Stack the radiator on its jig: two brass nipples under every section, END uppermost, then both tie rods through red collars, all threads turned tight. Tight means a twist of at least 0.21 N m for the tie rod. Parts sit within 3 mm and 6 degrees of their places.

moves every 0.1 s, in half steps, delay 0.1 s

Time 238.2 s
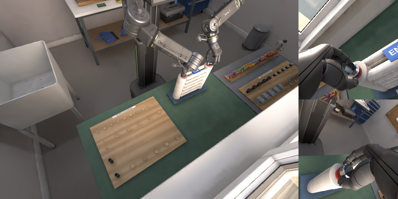C557 R552651396500600500526500596026t513520605i520558606m505558606r492534555l482533550e486579400 L596650422500600500440500580030t513480604i520435606m505439605r492466556l482467550e631581494

Rt500503499i499499500m500498499 L499500501500504500500t500496500
R497500503500516500500t501512497i499497498m500495497r500500499l500500499 L497500503500516500500t500496500
R497500503500556500500t502520494i499494497m500492496r500500497l500500498e455492492 L497500503500556500500e517472522
R497498503500598500500t502521493i499491497m499490496l501500498 L497498503500598500500t500497500
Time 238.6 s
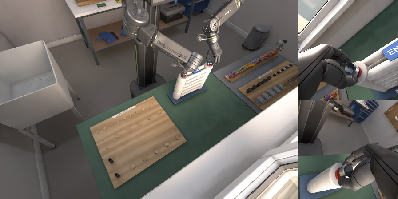C557 R552651396500600500530500596024t513520605i520556606m505557605r492534555l482533550e485579400 L595650422500600500443500582026t513476604i520435606m505438605r492466556l482467550e631581494

R497496503499626499500t501519494l501500498e404470490 L497498503500626500500t500499500i500502500m500501500
R499494504500626497500t501512497i499492498m500495499r500500498l501500498 L499496504499626501500t500492497i500506499m500505499r500500498l500500498
R499494504501598496500t500508498i499491498r500500498 L499494504497598503500t501485494i499509498m500510497
R500494503501566496500t501509498i498490498r500500498l500500498 L500494503497566503500t502484494i499510498m501513496r500500497l500500498
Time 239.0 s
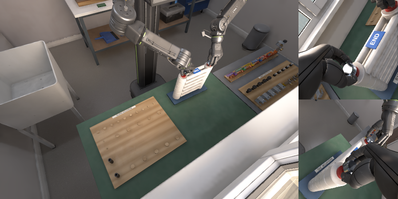C557 R552651396498600499580502560007t513531602i520553604m505549602r492534552l483533547e471575399 L595651422501600502502498600025t513474604i520436606m504436606r492466555l482467550e636572499

R500496503501546499500t501511496m500497499r500500498l500500498 L499494501497544503500l500500498e491448472
R500496503500538500500t501513496i498490497m500497500r500500498 L497494503499536501500r500500498
R499496504500536500500t501511496i499491497m500498500r500500498l500500498 L494494503499534501500t501486495r500500498l501500498
R499496504500534500500t501509498i499492498m500499501r499501498l500501498e518458495 L493494504500534500500i499507498r500500498e462422436
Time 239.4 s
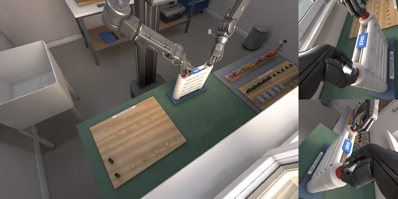C557 R552651396499600500596500529007t513530603i519551605m505548603r492534549l482533545e467570398 L596651422500600500536500593023t513473604i520438605m505437605r492466552l482467547e635563497

R499498504500534500500t501510497m500499500 L497494500499532499500t501484494r500500498l500500498e477458461
R497498503500536500500i499493498e523460497 L499494499497534497500t503484494i499506499r500500498l500500498
R497498506500542500500t502513496i499492497m500498499r500501499l500501499e503488500 L499494501499542499500t502485495i499504500m500511497r499500498e512538520
R500498508500548500500t502512496e496504499 L499494504500550500500t500483495r499499498l500499498e525604552
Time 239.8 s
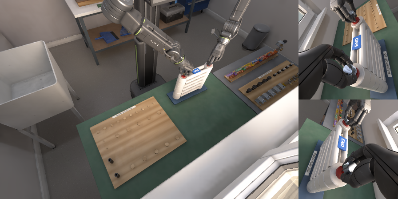C557 R552651396500600500600500509008t512529603i520551605m505548604r491535548l482534543e470562398 L595651422501600500553499585023t514474604i520440605m505438605r492466550l482467545e632556491

R500498506500554500500r500501499e459560505 L497496503500556500500t499485495e516586544
R500496503499556499500t503514495i498491497m500497498r500501500 L501496504500556500500t499482494m500509497r500499499e506590528
R497496500499568499500m500497499 L499496504500566500500t499482493i500504499r500499499l500499499
R497496497499592499500t503515495 L497496503500592500500t498484494i500504499
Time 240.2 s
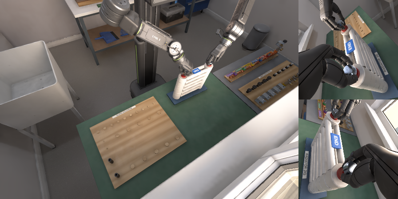C557 R552651397499600501598501480007t512529603i520550604m505547604r492536547l482535543e465568398 L596650422501600500576499565022t515474604i519440605m505438605r491465548l482466543e635570497

R499498499499618499500i498491497e517572511 L497496503499616501500t499483494r500499499e456544436
R499498499499634499500e551556508 L497496503499632501500t499482493m500510496e442524408
R499496501497622497500 L494496503499622501500
R497496503499582499500 L492494503500582500500
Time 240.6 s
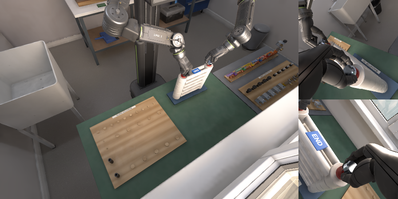C557 R552651396499600501569501428007t513530603i519551604m505548604r492536547l482535542e466580400 L596650422501600500599499510022t513474604i520441605m505438605r492464547l482465542e629578489

hold
hold
R496496504499502501500 L493496504
L493496504
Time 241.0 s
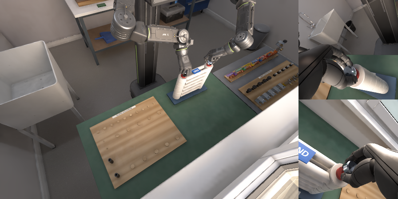C557 R552651396501600501539500408006t513530603i519551604m505547604r492536547l482535542e471584401 L596650421500600499597500475022t513476604i520442605m504440605r492464547l482465542e624579482

hold
hold
hold
Li500501500
R493498502
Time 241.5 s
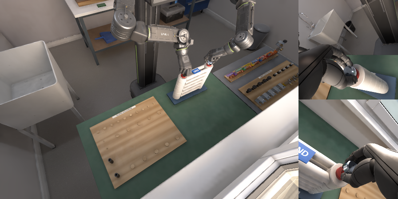C557 R552651396500600500539500408006t513530603i519551604m505547604r492536547l482535542e472583401 L596650421500600500597500475022t513476604i520442605m504440604r492464547l482465542e624579482

hold
hold
hold
hold
